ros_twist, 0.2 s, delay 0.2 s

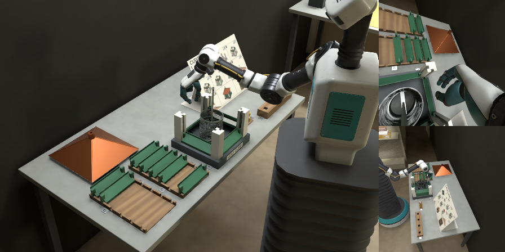R 534 -404 210, -16 -4 -99, 91 37 -16, 14, tips 15 32 124, 24 61 125, 6 62 126, -10 40 66, -21 39 59. Base. Camera 151 1160 1222, 20 -79 -58, -97 -25 1

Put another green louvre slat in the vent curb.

twist: {linear: {x: -0.003, y: -0.002, z: 0.001}, angular: {x: 0.00, y: 0.00, z: 0.00}}
gripper: {position: 0.014}
thumb: {thumb_x: 0.000, thumb_y: 0.000, thumb_z: 0.000}
index: {index_x: 0.000, index_y: 0.000, index_z: 0.000}
middle: {middle_x: 0.000, middle_y: 0.000, middle_z: 0.000}
ring: {ring_x: 0.000, ring_y: 0.000, ring_z: 0.000}
little: {little_x: 0.000, little_y: 0.000, little_z: 0.000}
cmd_vel: {linear: {x: 0.010, y: -0.153}, angular: {z: 0.53}}
